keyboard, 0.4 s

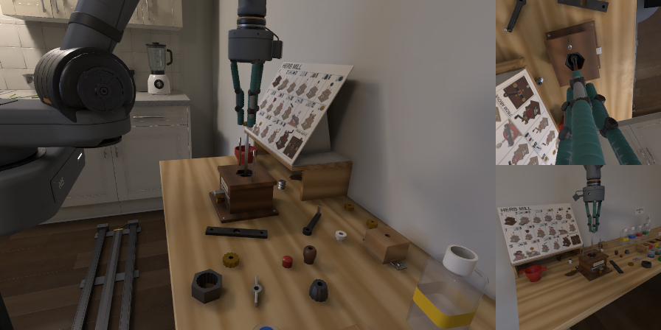R 6 141 679, 0 100 1, -67 1 -75, 20. Base. Camera 381, 1 36 93, 100 -4 0

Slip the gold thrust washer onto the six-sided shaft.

> f17 w9 x20
